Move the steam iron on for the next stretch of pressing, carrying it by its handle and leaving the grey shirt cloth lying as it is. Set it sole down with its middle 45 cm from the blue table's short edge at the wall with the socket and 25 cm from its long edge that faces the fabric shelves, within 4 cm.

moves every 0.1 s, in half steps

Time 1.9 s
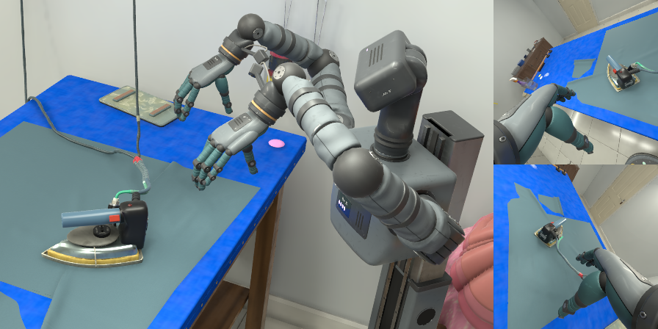C531 R493704633500600500409500459096t515488623i521606624m504606625r487607622l472604602e564687676 L507693552500600500591500541096t515512623i521394624m504394625r487393622l472396602e560656502

R504498499 L504500499
R498506492t500506501i500494501m500494500r500494500l500496502
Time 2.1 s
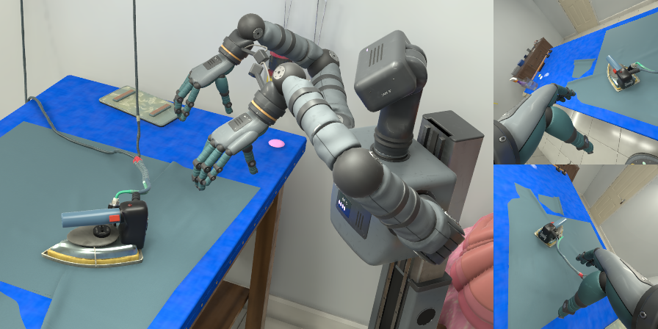C531 R493704633500600500409500459096t515488623i521605624m504606625r487607622l472604602e564687676 L507693552500600500591500541096t515512623i521394624m504394625r487393622l472396602e560656502

R488518482t500511501i500489501m500488500r500488500l500491504
R474530467t500511501i500488501m500488500r500488500
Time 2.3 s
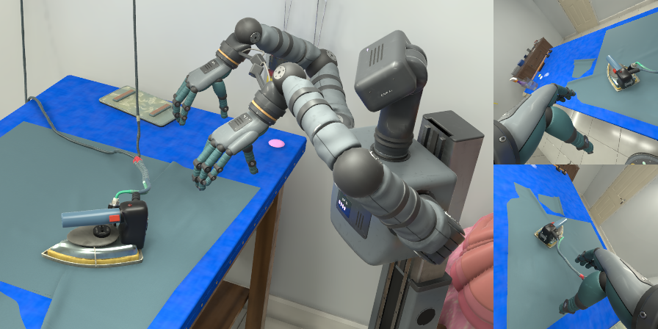C531 R491707631500600500409500459087t515496624i521597626m504598625r487598622l472598605e563687676 L507693552500600500591500541096t515512623i521394624m504394625r487393622l472396602e560656502

R461538453t500512500i500488500m500488500r500488500
R455536442t500506501i500498500m500499500r500494500l501495502
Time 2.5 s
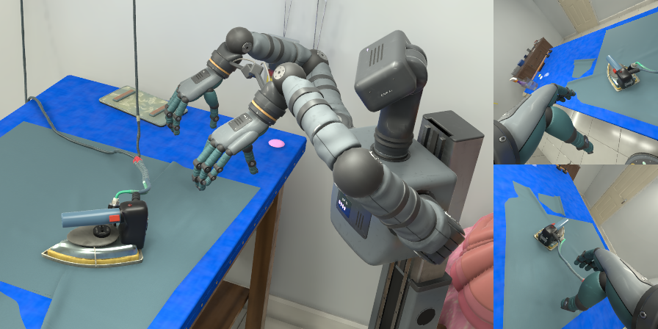C531 R486711625501600500409501459074t515502624i521590626m504592625r488591622l472596606e557688675 L507693552500600500591500541096t515512623i521394624m504394625r487393622l472396602e560656502

R450528439t501522500i500490501m500495500r500495500l501494503
R449520437498510502500t500503500i500498500m500496500
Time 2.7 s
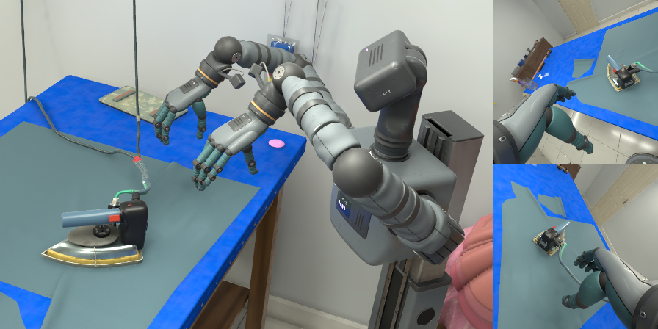C531 R480714619501600500409501460063t515512625i521587626m504591625r488589622l473592608e548690673 L506693552500600500591500541096t515512623i521394624m504394625r487393622l472396602e560656502

R449516437497524503500t500513499i500493500r500498500 L504498499
R449512437495544503500t499492499i500501499e377580435
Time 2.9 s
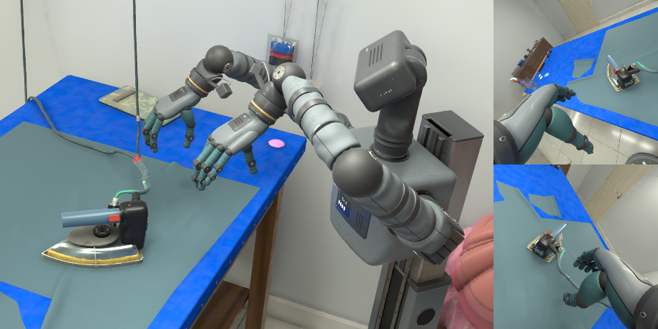C531 R474716612500600498404500471058t515514625i521585626m504588625r488588622l473590609e536698669 L507693552500600500591500541096t515512623i521394624m504394625r487393622l472396602e560656502

R447508436493562504500e383572415
R447504434491570506500t500492500e397544402
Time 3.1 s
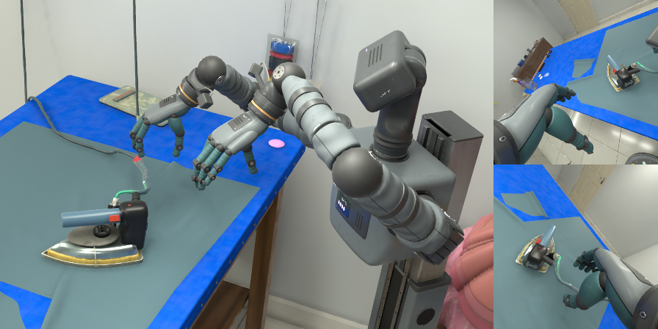C531 R468717605498600495400498495064t515508624i521586625m504587625r488588622l473590609e523706660 L506693552500600500591500541096t515512623i521394624m504394625r487393622l472396602e560656502

R449504433491572506500e415514402
R451502435493572506500i500501500e430490405
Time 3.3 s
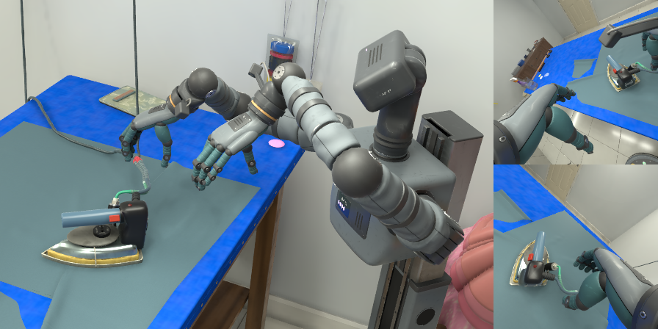C531 R462718598495600493403496523066t515506624i521587625m504587625r488588622l473590609e513708650 L506693552500600500591500541096t515512623i521394624m504394625r487393622l472396602e560656502

R451504437493570506500e443472408
R451506435491568506500e455450416
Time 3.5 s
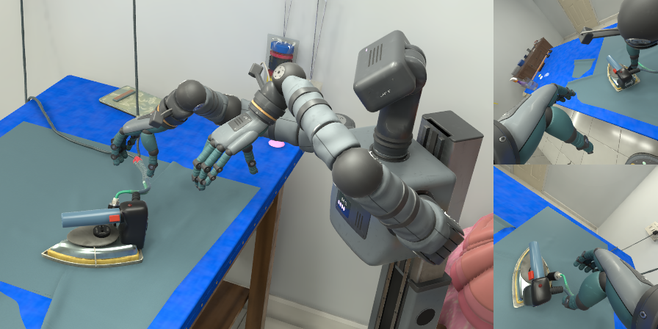C531 R456718591491599492412496547066t515506624i521587625m504587625r488588622l473590609e507705639 L507693552500600500591500541096t515512623i521394624m504394625r487393622l472396602e560656502

R449508435491570506500e466436411 Le496504501
R450514439491570506500e472444398
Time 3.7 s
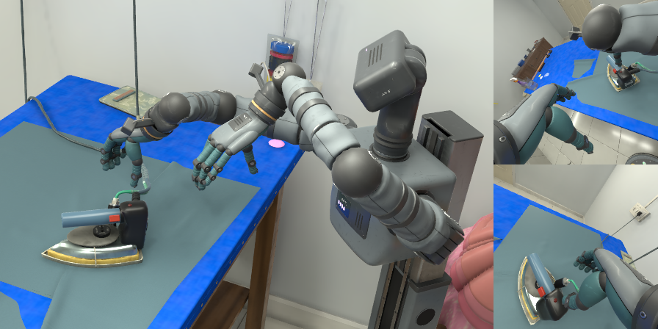C531 R450719584487599492428496569066t515506625i521587625m504587625r488588622l473590609e503698630 L507693552500600500591500541096t515512623i521394624m504394625r487393622l472396602e560656502

R455522442491568506500e480460388
R463528453493562506500e491474395
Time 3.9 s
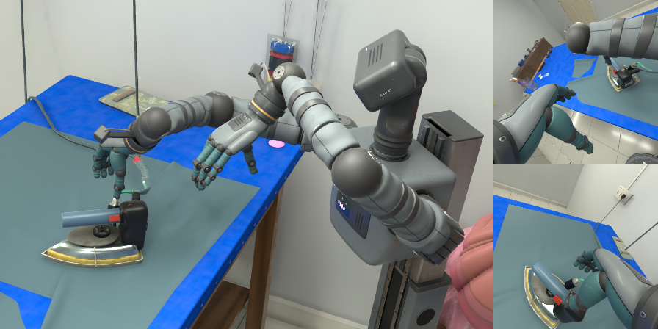C531 R444722578484598493447497585066t515506625i521587625m504587625r488588622l473590609e500693618 L506693552500600500591500541096t515512623i521394624m504394625r487393622l472396602e559656502

R477530470495550505500e499488418
R490528484495534503500e501498447
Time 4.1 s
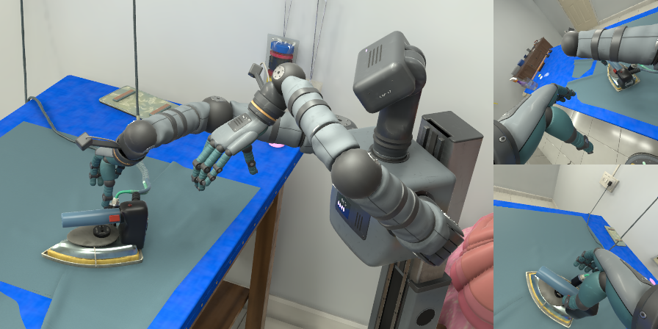C531 R442726575481598494463498593066t515506625i521587625m504587625r488588622l473590609e500691609 L506693552500600500591500541096t515512623i521394624m504394625r487393622l472396602e560656502

R499516494497516503500
hold
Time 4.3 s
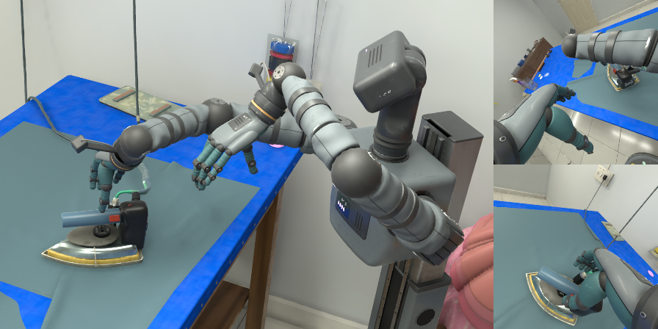C531 R441727575480598494467499594066t515506625i521587625m504587625r488588622l473590609e500691606 L507693552500600500591500541096t515512623i521394624m504394625r487393622l472396602e559656503

R504498501500500500500
hold
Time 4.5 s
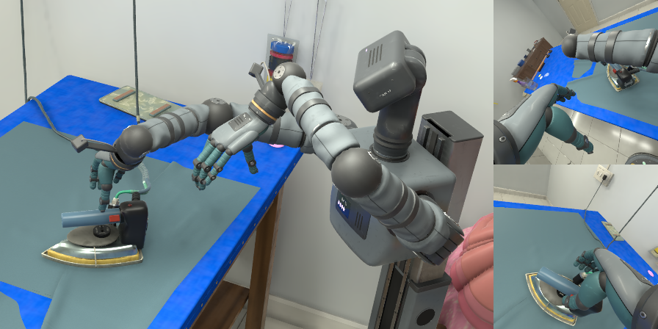C531 R441727575480598494467499594066t515506625i521587625m504587625r488588622l473590609e500691606 L507693552500600500591500541096t515512623i521394624m504394625r487393622l472396602e559656503

hold
hold
hold
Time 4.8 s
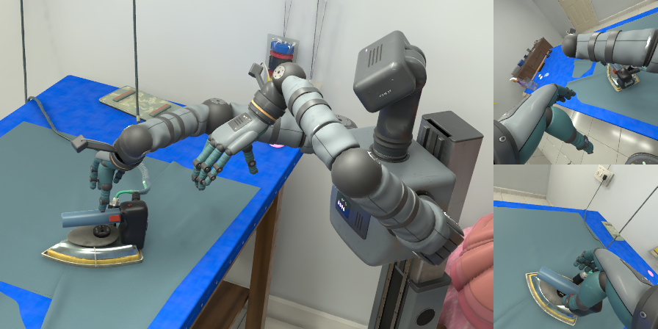C531 R441727575480598494467499594066t515506625i521587625m504587625r488588622l473590609e500691606 L507693552500600500591500541096t515512623i521394624m504394625r487393622l472396602e559656502

R506498499
hold
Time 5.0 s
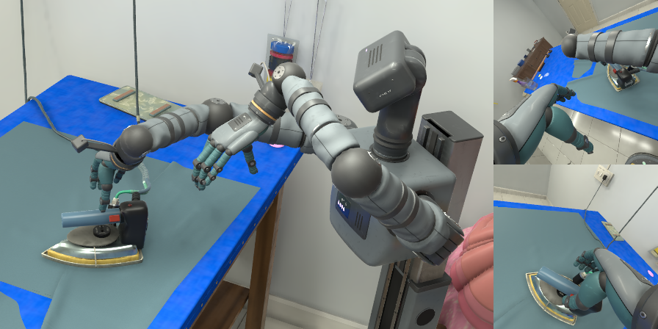C531 R442727575480598494467499594066t515506625i521587625m504587625r488588622l473590609e500691606 L507693552500600500591500541096t515512623i521394624m504394625r487393622l472396602e559656502

R506498499
hold
hold
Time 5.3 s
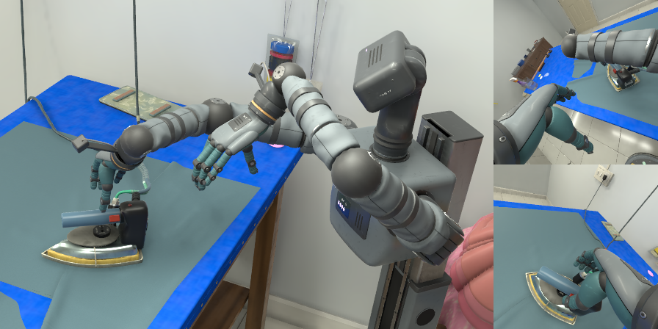C531 R442727575480598494467499594066t515506625i521587625m504587625r488588622l473590609e500691606 L507693552500600500591500541096t515512623i521394624m504394625r487393622l472396602e559656502

R502520500t500501500i500499500m500499500r500499500e499506496
R502542500t500506500i500493500m500493500r500493500l500494500e501510504
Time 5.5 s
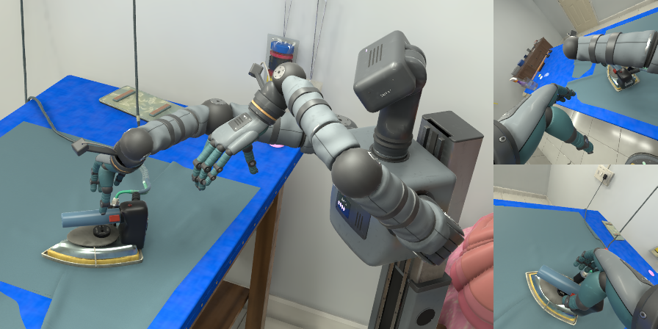C531 R442730575480598494467499594066t515506625i521587625m504587625r488588622l473590609e500692606 L507693552500600500591500541096t515512623i521394624m504394625r487393622l472396602e559656502

R502554500t500512500i500488500m500488500r500488500l500489500e498516500
R502552502t500511500i500488500m500488500r500488500l500489500
